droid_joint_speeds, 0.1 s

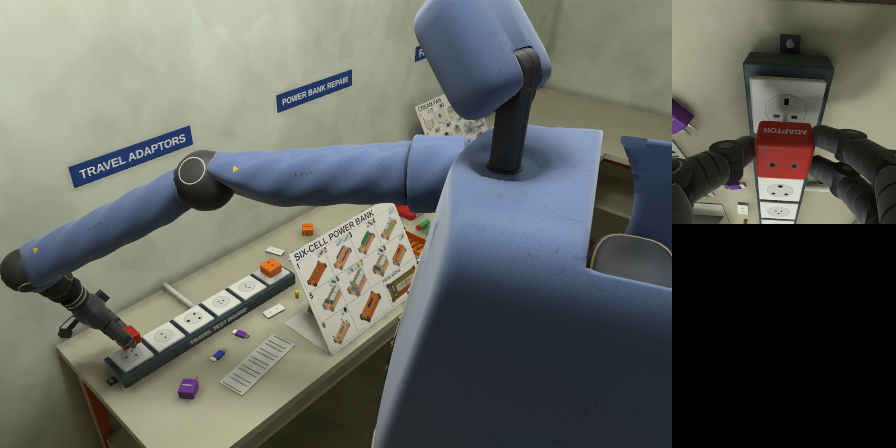R joints 86 -7 -133 36 -84 21 152, 931 -98 119, -15 -39 -91, 94 -35 -1, 43, tips 0 -33 175, 15 32 178, -15 32 178. Torso joints 920. Base. Camera -13 666 1134, 35 -77 -54, -91 -40 -1

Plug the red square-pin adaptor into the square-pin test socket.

[-0.03, -0.02, -0.01, -0.05, 0.00, 0.00, -0.02, 0.81, 0.000, 0.000, 0.000, 0.000, 0.000, 0.000, 0.000, 0.000, 0.000, 0.000, 0.000, 0.000, 0.00]
